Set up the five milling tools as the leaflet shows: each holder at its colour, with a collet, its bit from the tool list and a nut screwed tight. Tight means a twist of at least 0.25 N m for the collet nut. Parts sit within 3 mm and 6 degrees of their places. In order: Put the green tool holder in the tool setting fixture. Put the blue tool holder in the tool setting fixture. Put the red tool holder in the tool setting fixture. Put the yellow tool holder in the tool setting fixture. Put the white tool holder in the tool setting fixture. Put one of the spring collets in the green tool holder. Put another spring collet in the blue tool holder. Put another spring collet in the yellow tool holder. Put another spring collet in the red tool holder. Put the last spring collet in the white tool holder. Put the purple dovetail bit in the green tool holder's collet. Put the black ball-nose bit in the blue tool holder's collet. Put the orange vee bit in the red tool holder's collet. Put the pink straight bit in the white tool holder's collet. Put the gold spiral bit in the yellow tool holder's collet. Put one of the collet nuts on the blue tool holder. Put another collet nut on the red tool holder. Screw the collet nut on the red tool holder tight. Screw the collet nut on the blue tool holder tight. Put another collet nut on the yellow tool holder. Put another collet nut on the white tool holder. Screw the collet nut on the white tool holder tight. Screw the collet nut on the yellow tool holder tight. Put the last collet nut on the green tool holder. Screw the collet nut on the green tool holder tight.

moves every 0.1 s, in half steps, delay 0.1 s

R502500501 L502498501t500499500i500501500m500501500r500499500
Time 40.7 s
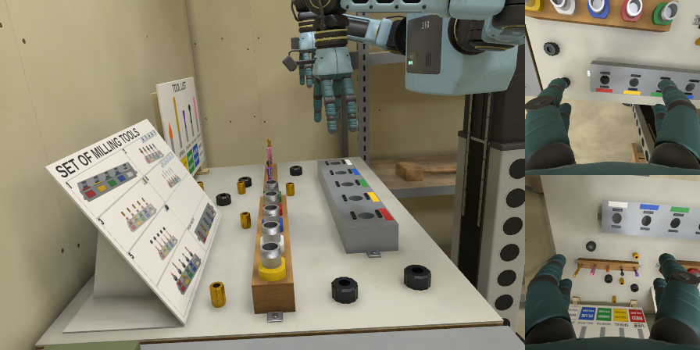C518 R534520528500600500504500400112t519434631i519566631m481566631r481434631e556476601 L531533431500600500496500600112t519566631i519434631m481434631r481566631e596489391

L496504509t500488500i500512500m500512500r500488500
L484512518
L462528538500502500500t500489500i500511500m500511500r500489500
L435546562500504500500t500489500i500511500m500511500r500489500
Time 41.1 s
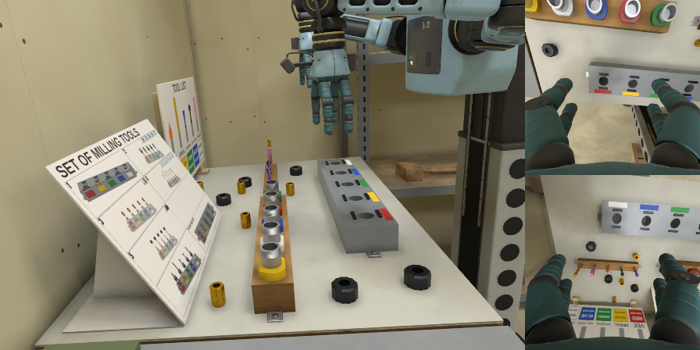C518 R534520528500600500504500400112t519434631i519566631m481566631r481434631e556476601 L528535434501600500496500600093t519554631i519445631m481445631r481555631e592489393

L415566581499506502500t500489500i500511500m500511500r500489500
L404580594499506502500t500489500i500511500m500511500r500489500
L403594597499508502500t500500499i500505500m500505500r500495500
R503498503 L404602594501508504500t500491499i500514499m500514499r500486499e404532592
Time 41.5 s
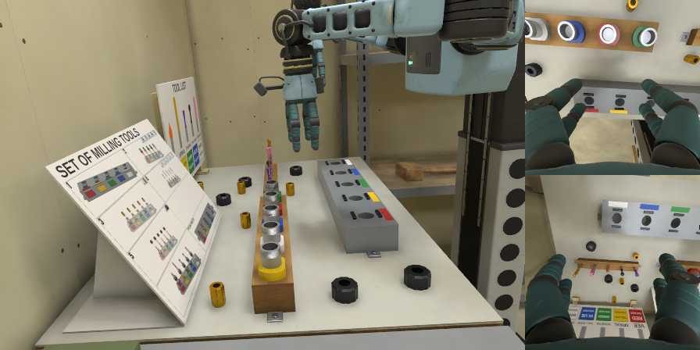C518 R534520528500600500504500400112t519434631i519566631m481566631r481434631e556476601 L512548448502600499500501600070t519543631i519456631m481456631r481544631e575492405

L417608581501508504500t500496500i500504500m500504500r500496500
L436608564t500497500i500503500m500503500r500497500
L459594543499504504500t500500501i500499500m500499500r500501500
L479570524
